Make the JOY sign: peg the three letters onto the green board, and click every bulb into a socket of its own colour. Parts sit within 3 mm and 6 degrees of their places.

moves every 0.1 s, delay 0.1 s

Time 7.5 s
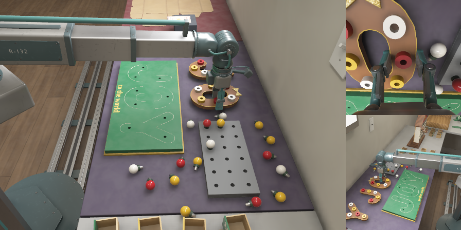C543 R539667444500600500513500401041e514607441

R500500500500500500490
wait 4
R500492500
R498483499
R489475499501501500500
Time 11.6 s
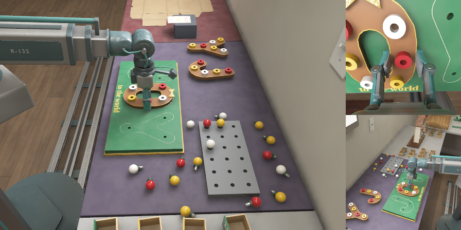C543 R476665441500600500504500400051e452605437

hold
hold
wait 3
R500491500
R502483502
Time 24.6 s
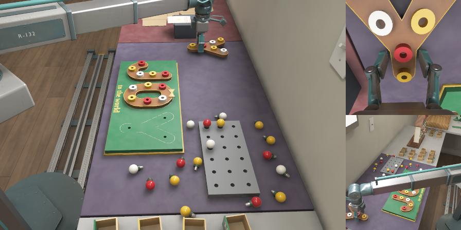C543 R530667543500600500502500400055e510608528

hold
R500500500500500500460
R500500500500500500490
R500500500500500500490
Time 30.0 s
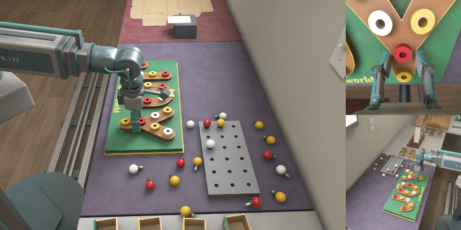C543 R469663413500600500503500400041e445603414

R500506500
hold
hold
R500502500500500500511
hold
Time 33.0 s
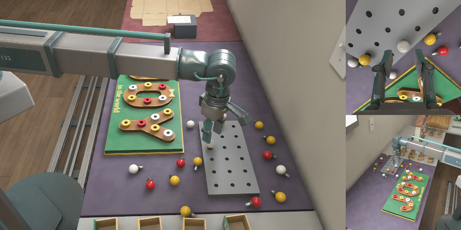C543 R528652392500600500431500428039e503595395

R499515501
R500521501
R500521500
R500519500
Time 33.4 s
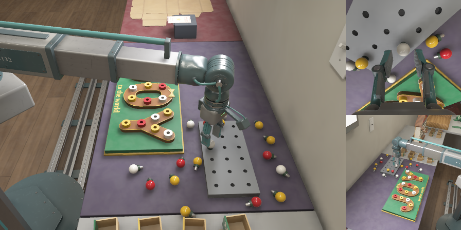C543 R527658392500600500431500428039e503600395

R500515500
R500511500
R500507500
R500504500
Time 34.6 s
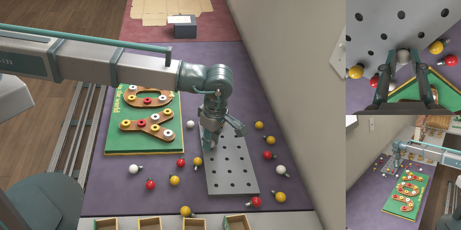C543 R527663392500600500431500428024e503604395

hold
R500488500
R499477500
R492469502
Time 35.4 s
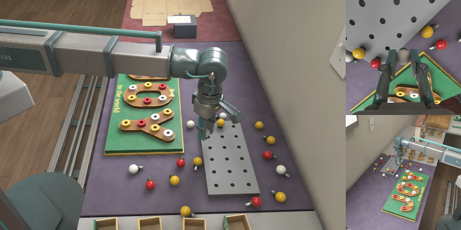C543 R517649395500600500431500427024e494593398

R446491516
R449497515
R454502514
R465508511
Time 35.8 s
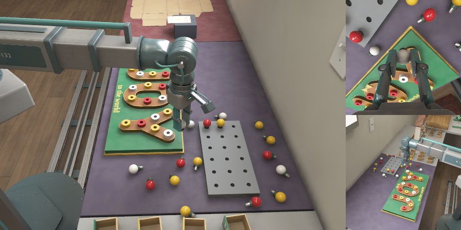C543 R501648399500600500431500428024e476591403

R476511508
R488509504
hold
hold
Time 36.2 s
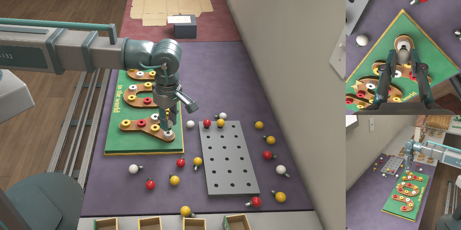C543 R495651401500600500431500428024e470594404

hold
R499502500
R499503500
R500505500
R500507500
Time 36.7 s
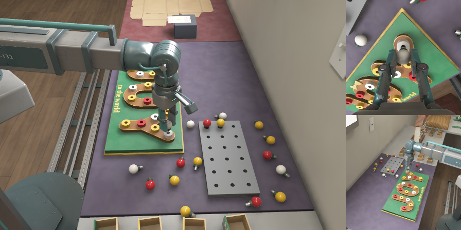C543 R495652401500600500431500428024e470595404

R500509500
R500510500
R500511500
R500512500
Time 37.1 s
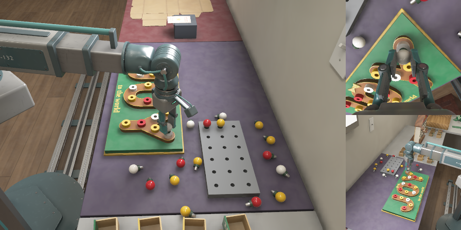C543 R495655401500600500431500428024e470597404

R500512500
R500512500
R500513500
R500512500
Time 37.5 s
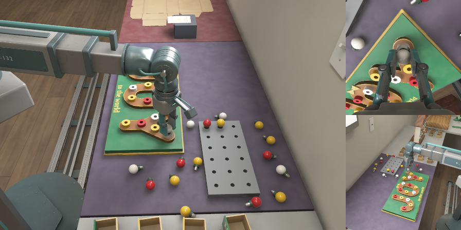C543 R495656401501600500431501428024e470598404

R500509500
R500505500
R500501500
R500499500
R500498500
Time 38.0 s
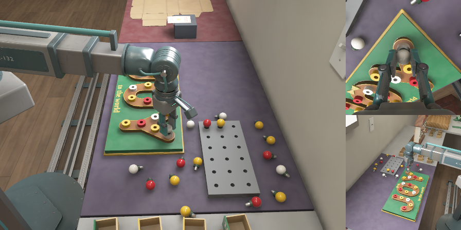C543 R495656401500600500431500428024e470598404

hold
hold
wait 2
R500501500
R500502500500500500515
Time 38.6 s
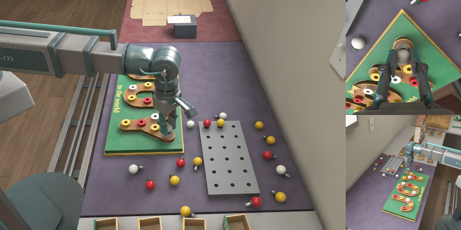C543 R495655401500600500431500428024e470598404

hold
hold
hold
hold
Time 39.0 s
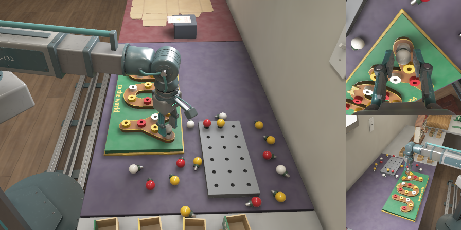C543 R495656401500600500431500428039e470598404

hold
R500491500
R500483498501501500500
R501477490505504501500
R503478480509508503500
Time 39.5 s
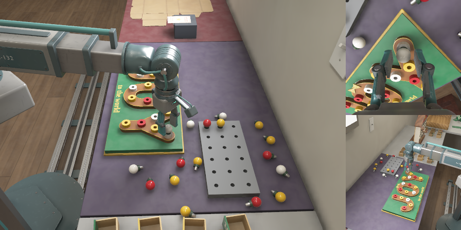C543 R495651400500600501430501428039e470594403

R505485466514513505500
R506494454518517507500
R507502447521519509500
R508507445521520510500
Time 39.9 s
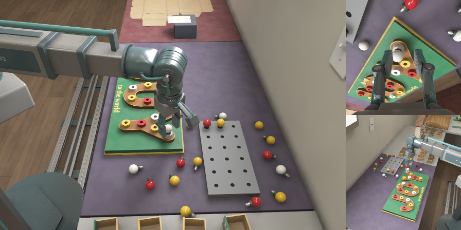C543 R496648389496598518420507440039e476592382

R508511446521519512500
R507514447520519513500
R506516451519517513500
R505519457517515513500
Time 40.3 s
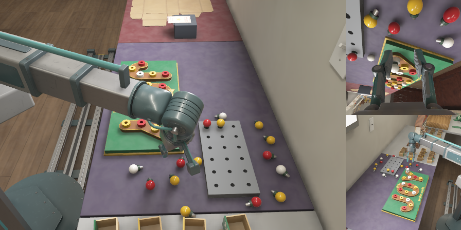C543 R499652369489588546407506465039e483601353

R504519468513511510500
R503518478509507508500
R502511488504504504500
hold
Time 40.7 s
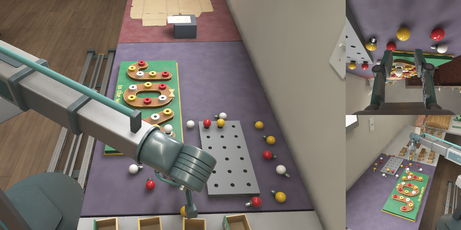C543 R501658359485580558403500475039e487610339

hold
R500500500500500500500
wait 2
R500507502500499500500
R500514504
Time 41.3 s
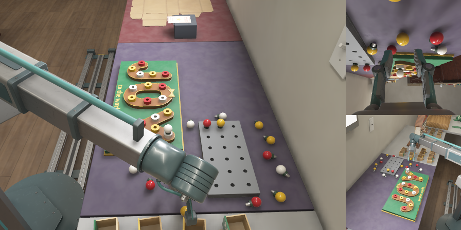C543 R501659359485580558403500476039e488611338

R499520506
R499520506
R498518505
R499515504
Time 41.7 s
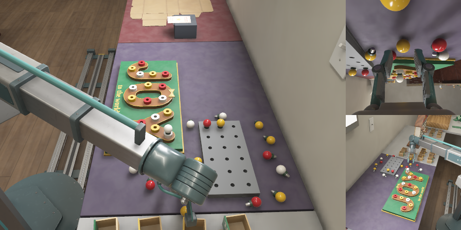C543 R500665361485580558403500475039e487616340

R499510503
R500507502
hold
hold
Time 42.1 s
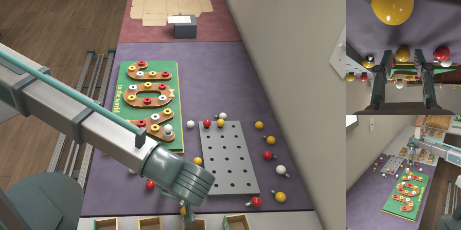C543 R500668362485580558403500475039e487619341

hold
R500500500500500500461
hold
hold
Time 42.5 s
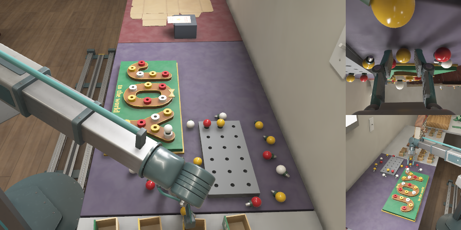C543 R500668362485580558403500475032e487619341

hold
hold
hold
hold
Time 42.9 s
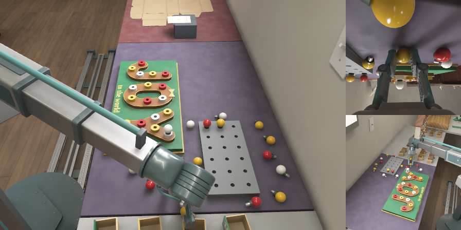C543 R500668362485580558403500475024e487619341

hold
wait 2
R500492500
R500482501499499499500
R499470506495499496500
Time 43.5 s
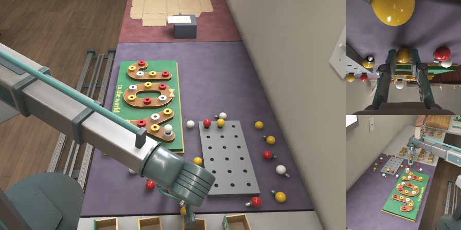C543 R500665362485580558403500475024e487617341

R498463513489498491500
R496459528482498486500
R495460541478497483500
R494464552475497482500
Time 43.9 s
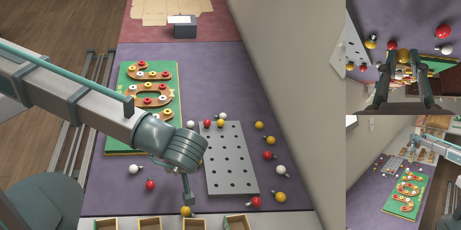C543 R499651372497592540405510471024e480600356

R493470557474497481500
R493476561473496481500
R493481563473496481500
R493486565473496482500
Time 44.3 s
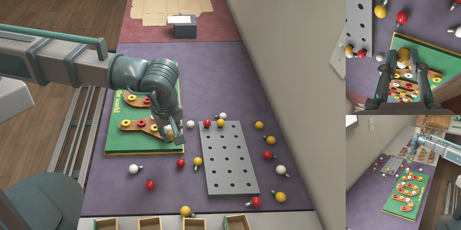C543 R497644390515598513409519463024e464589389

R493491565473496483500
R493496566472496483500
R493502565472496484500
R494510559473496485500
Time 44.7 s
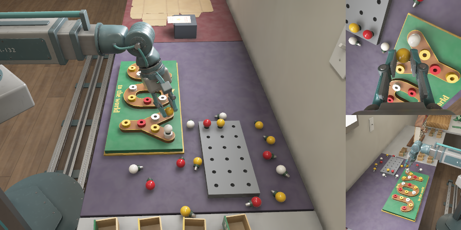C543 R494642412534592481415522452024e450590422

R495518550476497487500
R497523535481498490500
R498523521487498493500
R499516509493499496500
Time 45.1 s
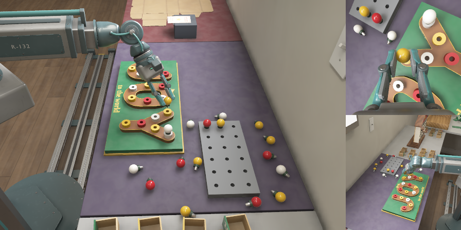C543 R493650427548578460420520444024e442602443

R499508503
hold
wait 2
R500501500
R501503500
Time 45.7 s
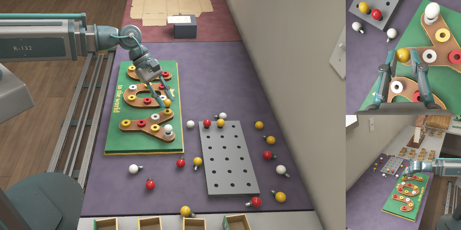C543 R493651427548578460420520444024e441604444

R501505500
R500507500
R500509500
R500511500
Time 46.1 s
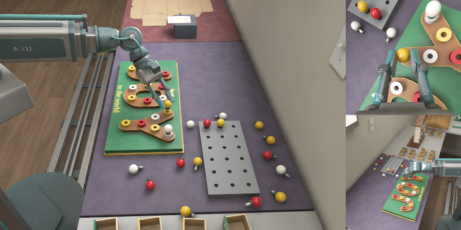C543 R493654427548578459420520444024e441606444

R500511499
R501511499
R501510499
R502510499
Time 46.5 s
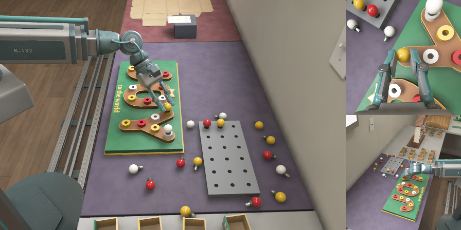C543 R493656427549577459420521443024e441608444

R502511498
R502509498
R501507499
R501503499
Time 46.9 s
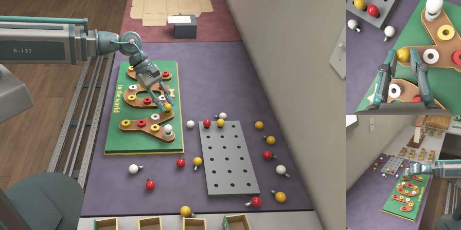C543 R493656427550577459421521443024e441608444

R500501500
R500498500
hold
hold
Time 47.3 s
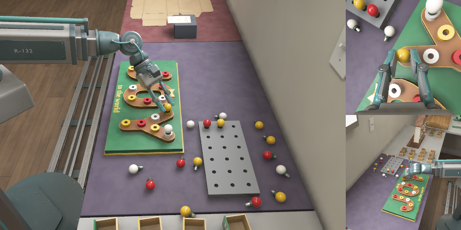C543 R493655427548578460420521444024e441608444

hold
hold
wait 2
R500501500500500500515
hold
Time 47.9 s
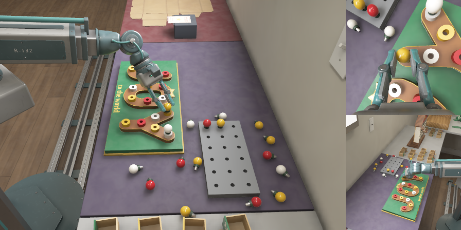C543 R493655427548578460420521444025e441607444

hold
hold
hold
hold
R499491500
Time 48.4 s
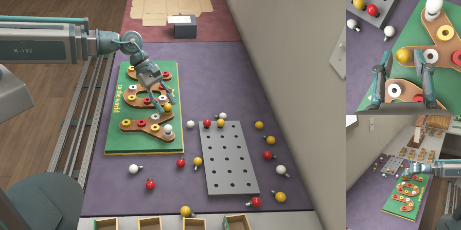C543 R493656427548578460420521444039e441608444

R501482500500500501500
R507473498502498504500
R517470495504497509500
R533474490508495515500
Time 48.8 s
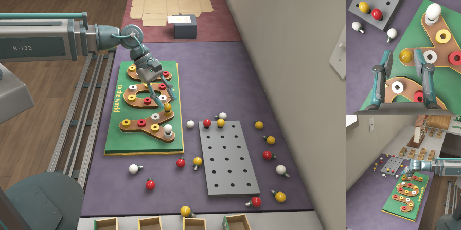C543 R495648427546580462420518443039e445600442

R547482487510493519500
R556492484512492520500
R560499482513491520500
R560505482513491520500
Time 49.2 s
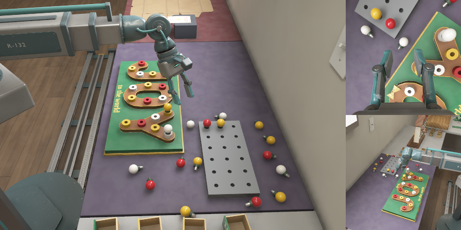C543 R512644422528593476422508438039e471591432

R559510482514491520500
R554514484513491518500
R548517486512492516500
R536517489510494512500
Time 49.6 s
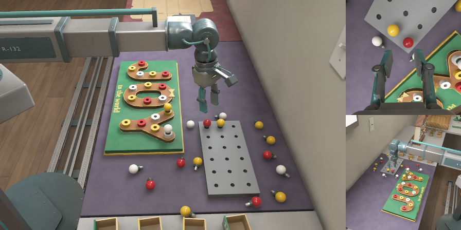C543 R531648416508599493428501430039e501592420

R525516492507496509500
R513512496504498505500
hold
hold
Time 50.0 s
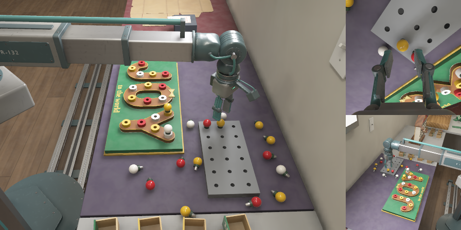C543 R538652414500600500431500428039e513595415

hold
R500507500
R501514501
R501520501
R501521500
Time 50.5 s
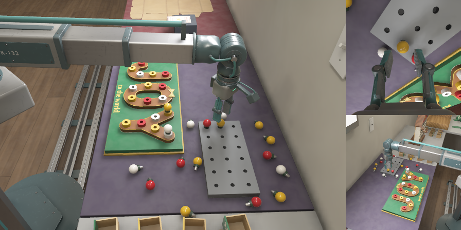C543 R538655414500600500431500428039e513598415

R500519500
R500516500
R500511500
R500507500
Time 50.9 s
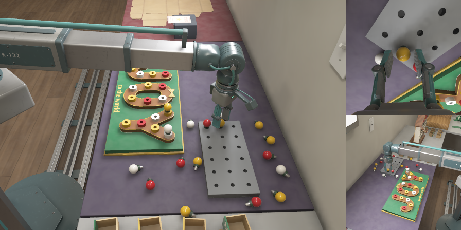C543 R538661415500600500431500428039e513603415

hold
hold
R500500500500500500461
hold
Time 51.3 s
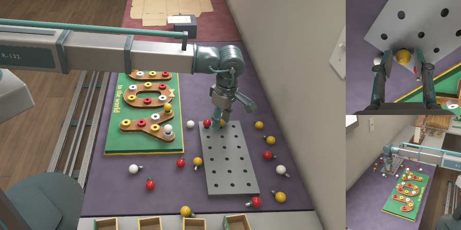C543 R538663415500600500431500428039e513604415

hold
hold
hold
hold
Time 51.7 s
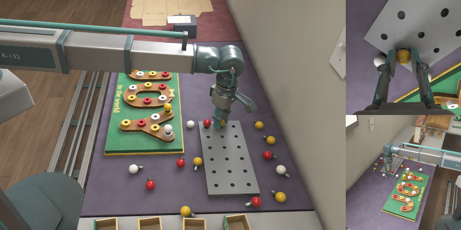C543 R538663415500600500431500428025e513604415

hold
hold
R500489500
R499477500
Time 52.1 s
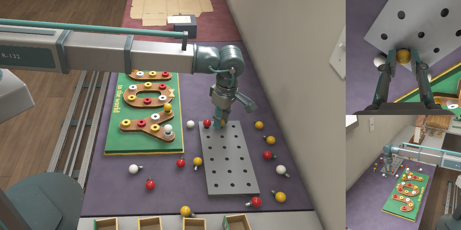C543 R538662415500600500431500428024e513604415

R494466499
R488463498
R473466496
R460470495
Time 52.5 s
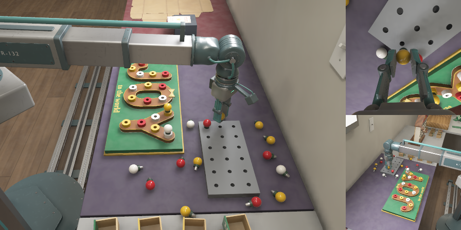C543 R536652414500600500431500428024e509593415

R448478493
R443485493
R441494492
R440499492
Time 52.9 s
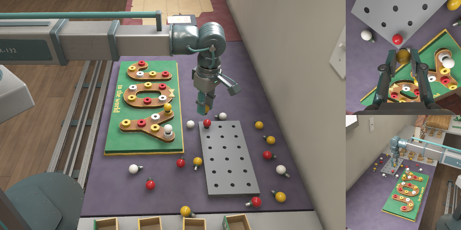C543 R518644412501600500431500428024e491588412

R440503492
R441506492
R445510493
R451513494
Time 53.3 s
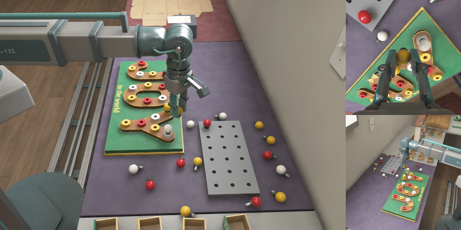C543 R498645409501600500431500428024e470590410

R462514495
R473514496
R486510498
hold
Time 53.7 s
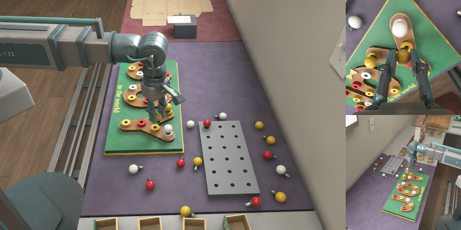C543 R485650407500600500431500428024e460593409

hold
R500500500
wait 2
R500501500
R500502501
R500505501
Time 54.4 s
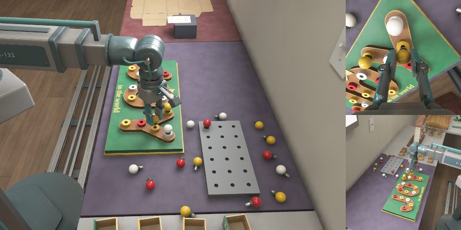C543 R484651407500600500431500428024e459594409

R500507501
R500509500
R500510500
R500511500
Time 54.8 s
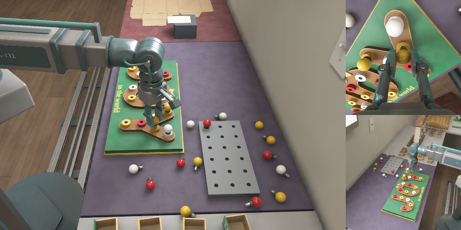C543 R484654407500600500431500428024e459596409

R500512500
R500512500
R500512500
R500512500
